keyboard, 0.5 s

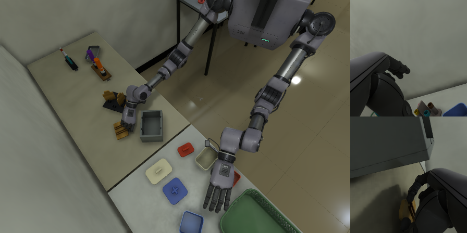R -309 976 465, -53 82 -21, 25 -9 -96, 16, tips 16 24 108, 23 67 110, 5 44 66, -12 42 59, -28 39 53. L 122 728 67, -17 83 -53, 30 56 77, 96, tips 15 12 123, 26 -105 124, 5 -106 125, -16 -106 122, -40 -102 103. Base. Camera 996, -1 88 48, 100 1 0

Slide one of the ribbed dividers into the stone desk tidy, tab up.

R> r31 x15 middle 0 0 1 ring 0 1 1
